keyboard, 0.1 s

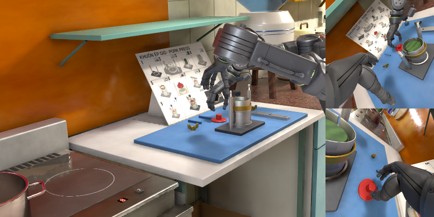R 207 462 1799, -4 100 -2, -92 -5 -39, 39, tips 12 13 104, 20 65 105, 5 65 105, -8 34 55, -18 33 50. L 181 336 1564, 0 100 2, 44 1 -90, 81, tips 12 16 101, 17 -94 102, 3 -95 103, -11 -95 100, -24 -92 83. Base. Camera 533, -1 24 97, 100 5 0

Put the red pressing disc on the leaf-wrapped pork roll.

R> x1 L> a5 f4 s7
